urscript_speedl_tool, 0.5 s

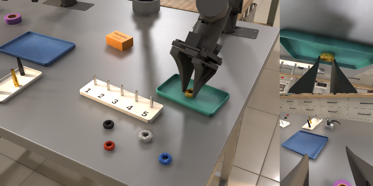R -420 336 1017, 0 30 -95, -100 -9 -3, 75. L 104 438 597, -40 79 -46, 77 2 -64, 25. Camera 460, -1 60 80, 100 3 0

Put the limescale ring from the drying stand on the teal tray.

speedl(in_tool([0.000, 0.000, 0.000, 0.00, 0.00, 0.00]), a=5) # right
rq_move(0) # right
speedl(in_tool([0.000, 0.000, 0.000, 0.00, 0.00, 0.00]), a=5) # left
rq_move(34) # left
